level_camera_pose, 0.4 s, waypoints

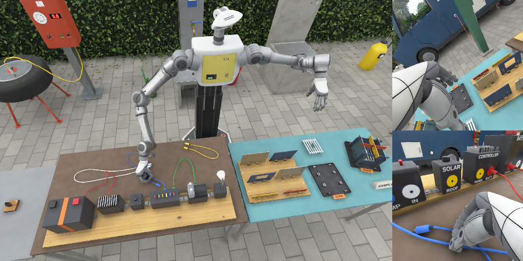R -310 1307 585, 41 84 -36, -66 0 -75, 0, tips 18 43 122, 20 54 124, 7 49 66, -11 47 59. L 699 871 896, 0 100 0, -14 0 99, 104, tips 9 10 133, 25 -112 135, 6 -113 135, -11 -113 131. Base. Camera 2114, 0 79 61, 100 -1 0
R422827396541584464434500425000t500500500i500500500m500500500r500500500 L675718474500600500486500599104t500500500i500500500m500500500r500500500 B500500500

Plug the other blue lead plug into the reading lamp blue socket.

R420827397542584465436500423000t501516493i503484490m500500501r500500501
